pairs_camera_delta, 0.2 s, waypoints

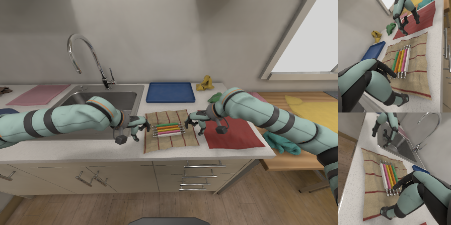R 102 74 477, -4 77 64, -80 -41 44, 31, tips 13 10 104, 13 69 106, 5 37 62. L -107 89 458, 6 76 65, -61 54 -58, 29, tips 13 -10 104, 13 -68 106, 5 -37 63. Base. Head 0 35. Camera 1363, 0 -73 -68

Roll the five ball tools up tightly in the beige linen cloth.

R: position x=+2 y=+7 z=+0 rotation rx=+0.9 ry=-5.7 rz=-5.7 grip=-10 thumb thumb_x=+0 thumb_y=+5 thumb_z=-1 index index_x=+0 index_y=-6 index_z=+0 middle middle_x=+0 middle_y=+0 middle_z=+0 | L: position x=+3 y=+9 z=-1 rotation rx=+0.5 ry=+4.9 rz=+5.2 grip=-6 thumb thumb_x=+0 thumb_y=-6 thumb_z=-1 index index_x=+0 index_y=+6 index_z=-1 middle middle_x=+0 middle_y=+0 middle_z=-2 | base forward=+0 left=+0 turn_left=+0.0
